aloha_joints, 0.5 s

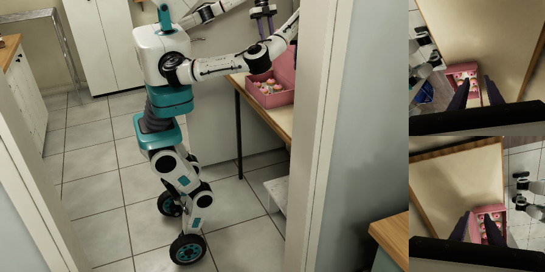R joints 103 36 -78 63 100 -103 -42, 576 -246 1091, 6 21 -98, -95 31 1, 40. L joints 96 23 -66 47 99 -101 -60, 606 145 1082, 0 -42 -91, 100 1 -1, 40. Torso joints 347. Base. Camera -148 -1436 1679, 19 81 -56, 95 -28 -9
[1.669, 0.396, -1.159, 0.818, 1.731, -1.767, -1.049, 0.31, 1.794, 0.637, -1.368, 1.093, 1.743, -1.796, -0.731, 0.31, 0.347, 0.000, 0.000, 0.000]

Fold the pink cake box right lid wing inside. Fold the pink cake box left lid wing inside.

[1.668, 0.401, -1.159, 0.832, 1.729, -1.763, -1.038, 0.31, 1.847, 0.342, -1.383, 0.640, 1.679, -1.887, -1.212, 0.31, 0.347, 0.000, 0.000, 0.000]
